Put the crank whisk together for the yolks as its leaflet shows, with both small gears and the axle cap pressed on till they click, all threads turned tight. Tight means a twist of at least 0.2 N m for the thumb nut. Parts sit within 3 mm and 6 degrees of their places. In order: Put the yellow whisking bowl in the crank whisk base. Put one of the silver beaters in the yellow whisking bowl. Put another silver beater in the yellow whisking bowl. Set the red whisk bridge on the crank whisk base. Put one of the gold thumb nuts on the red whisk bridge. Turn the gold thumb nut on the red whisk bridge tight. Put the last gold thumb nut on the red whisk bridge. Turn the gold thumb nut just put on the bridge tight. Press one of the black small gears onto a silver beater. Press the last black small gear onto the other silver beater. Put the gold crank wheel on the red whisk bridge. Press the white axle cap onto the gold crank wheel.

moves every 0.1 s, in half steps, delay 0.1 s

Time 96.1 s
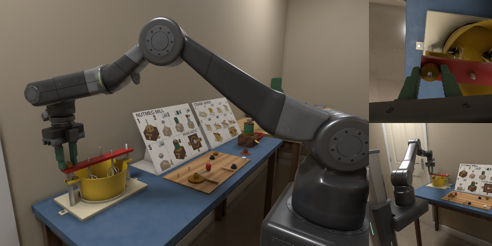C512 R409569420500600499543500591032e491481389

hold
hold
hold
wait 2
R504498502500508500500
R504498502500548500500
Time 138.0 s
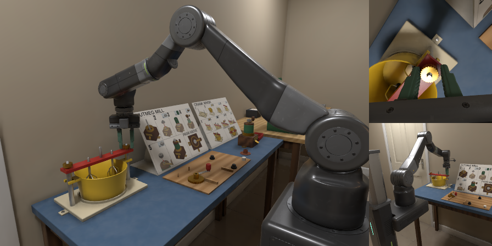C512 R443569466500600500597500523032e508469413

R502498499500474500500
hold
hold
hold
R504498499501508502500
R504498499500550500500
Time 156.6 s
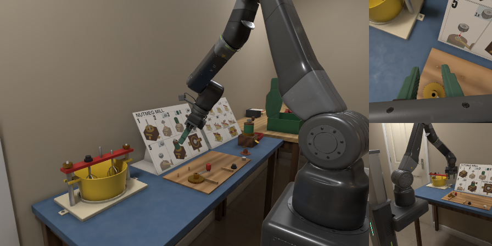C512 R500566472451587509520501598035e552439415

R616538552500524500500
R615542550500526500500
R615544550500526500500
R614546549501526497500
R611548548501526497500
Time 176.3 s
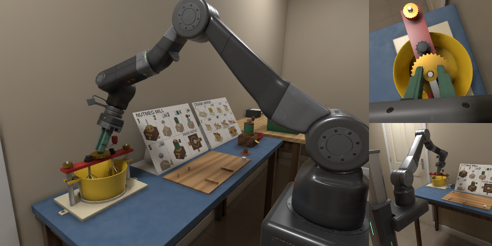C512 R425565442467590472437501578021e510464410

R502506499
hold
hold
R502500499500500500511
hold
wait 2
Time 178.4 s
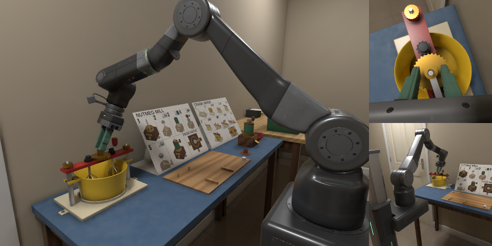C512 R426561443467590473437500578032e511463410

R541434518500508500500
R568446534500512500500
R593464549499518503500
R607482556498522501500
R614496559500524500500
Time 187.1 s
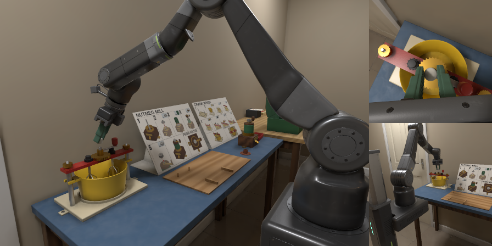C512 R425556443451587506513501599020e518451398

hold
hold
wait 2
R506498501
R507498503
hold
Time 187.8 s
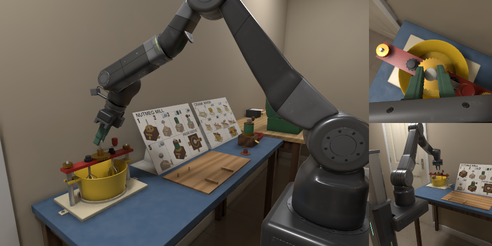C512 R425557443451587506513501599020e518452398

hold
hold
R502500499
R502502499
R502506499
R502508499
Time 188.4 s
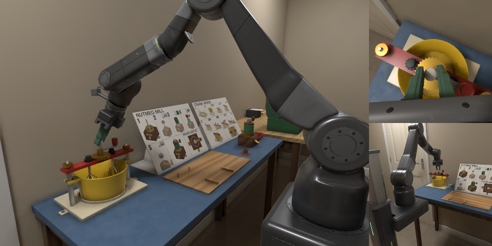C512 R425557443451587506513501599020e518452398

R502510499
R502510499
R503510501
R503510501
R503510501
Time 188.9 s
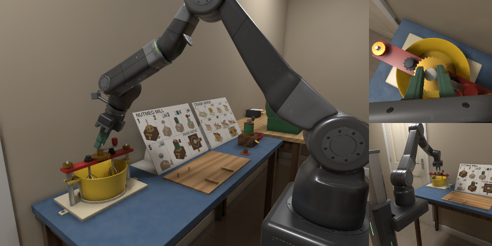C512 R425560443451587506513500599020e516453399

R503510501
R503514501
R502518499
hold
R503500501500500500500
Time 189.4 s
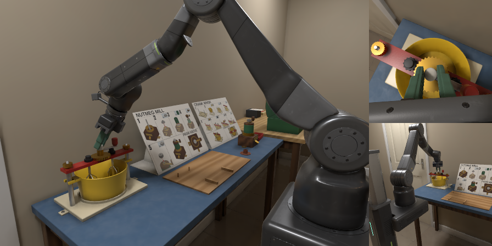C512 R425561443450586506513500599020e516454399

hold
hold
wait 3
R503496501
R503492501
hold
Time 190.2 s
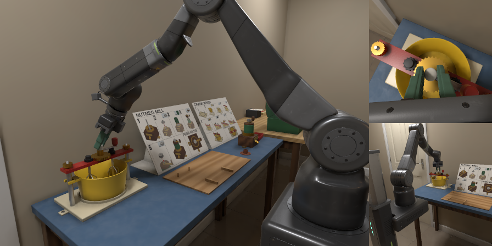C512 R425561443450587506513501599020e516453399

R503492501500502500500
hold
R503492501500500500500
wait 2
R503498501
hold
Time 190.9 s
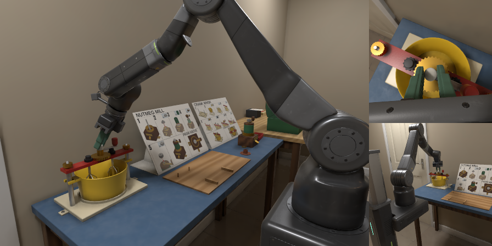C512 R425561443451587506513501599020e516453399

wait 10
R503498501500500500511
hold
hold
hold
hold
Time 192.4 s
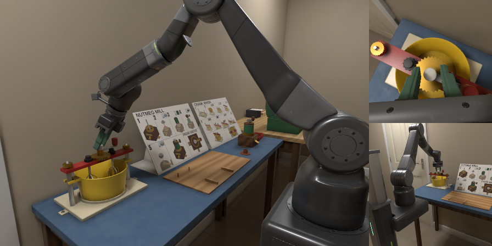C512 R425561443451587506513501599031e516454399

hold
hold
hold
R501498497
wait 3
R504478499
R506456498
R519438492
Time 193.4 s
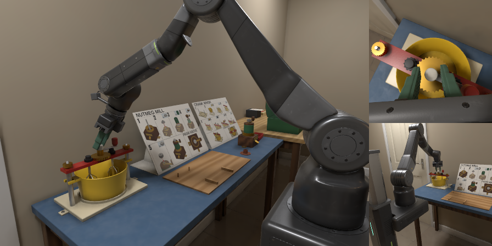C512 R425560443451587506513501599031e517453399

R536430486500500500539
R563422472
R585418462
R589420460
R578426465
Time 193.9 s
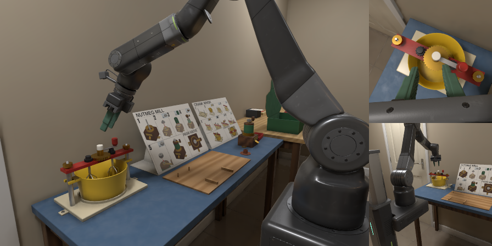C512 R437541438451587506513501599048e533440392

R555442475
R535460484
R517482493
R506494498
hold
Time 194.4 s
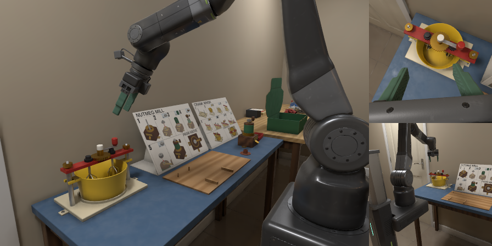C512 R450528432451587506513501599070e548432386

hold
R502498499
hold
hold
hold
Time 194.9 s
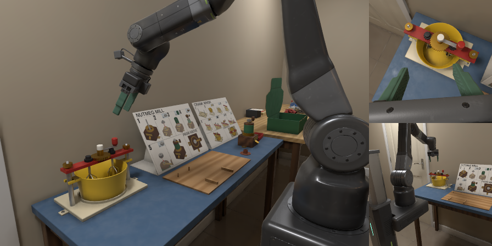C512 R450528432451587506513501599070e548432386

hold
hold
hold
hold
hold
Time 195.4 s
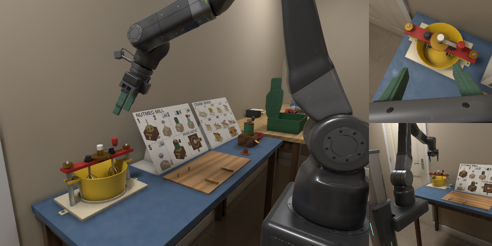C512 R450528432451587506513501599070e548432386

done
